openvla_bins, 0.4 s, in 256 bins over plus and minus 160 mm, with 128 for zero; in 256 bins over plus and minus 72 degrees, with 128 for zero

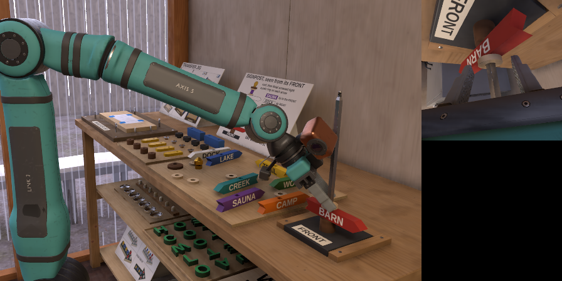R 267 133 987, 65 76 4, 24 -26 94, 58. Camera 1288, 1 -97 -26

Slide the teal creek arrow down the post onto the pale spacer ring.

87 96 175 128 112 128 135
